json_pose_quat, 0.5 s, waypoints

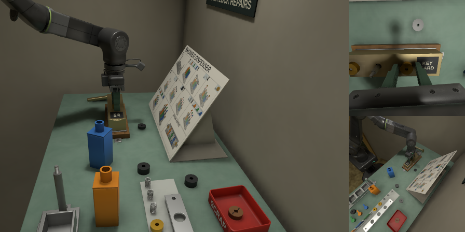R 593 281 85, 0 0 -100, 6 -100 0, 37. Camera 551 -613 498, 25 86 -45, 97 -24 8
{"arm": {"position": [0.593, 0.281, 0.085], "rotation": [0.000, 1.000, 0.030, 0.002], "gripper": 0.037}}

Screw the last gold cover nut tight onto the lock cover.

{"arm": {"position": [0.594, 0.282, 0.085], "rotation": [-0.001, 0.829, 0.559, 0.000]}}
